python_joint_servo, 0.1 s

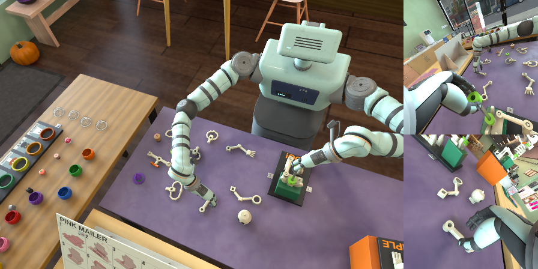R joints 78 50 -47 65 126 -85 -30, 650 -181 38, 0 0 -100, 20 98 0, 28, tips 13 19 105, 18 59 106, 4 60 106. L joints 99 77 -54 117 127 -72 54, 483 97 251, -22 -26 -94, -77 64 0, 23, tips 12 -23 104, 17 -58 106, 3 -59 108. Torso joints 126. Base. Camera 1005 32 1098, -49 -28 -82, -41 91 -7
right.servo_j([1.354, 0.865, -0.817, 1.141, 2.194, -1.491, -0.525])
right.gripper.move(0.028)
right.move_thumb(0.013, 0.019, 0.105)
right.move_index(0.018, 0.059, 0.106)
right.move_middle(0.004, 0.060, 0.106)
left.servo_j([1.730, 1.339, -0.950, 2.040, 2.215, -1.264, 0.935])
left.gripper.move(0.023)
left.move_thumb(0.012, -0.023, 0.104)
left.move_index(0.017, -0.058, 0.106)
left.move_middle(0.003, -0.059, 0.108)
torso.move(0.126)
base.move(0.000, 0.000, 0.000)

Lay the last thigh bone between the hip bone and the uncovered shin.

right.servo_j([1.347, 0.863, -0.817, 1.141, 2.188, -1.485, -0.530])
right.gripper.move(0.025)
right.move_thumb(0.013, 0.022, 0.105)
right.move_index(0.018, 0.056, 0.106)
right.move_middle(0.004, 0.057, 0.106)
left.servo_j([1.719, 1.352, -0.940, 2.066, 2.180, -1.240, 0.934])
left.gripper.move(0.008)
left.move_thumb(0.011, -0.034, 0.101)
left.move_index(0.017, -0.055, 0.105)
left.move_middle(0.003, -0.052, 0.106)
